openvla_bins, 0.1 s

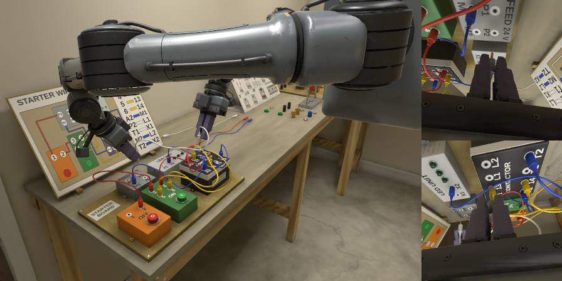R -27 -18 915, -29 96 0, 81 25 -53, 10. L -224 42 863, 38 60 70, -69 -32 65, 11. Base. Camera 1353, 0 -90 -43

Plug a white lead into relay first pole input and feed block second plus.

129 133 129 128 128 128 1 128 132 130 128 129 128 0 128 128 128
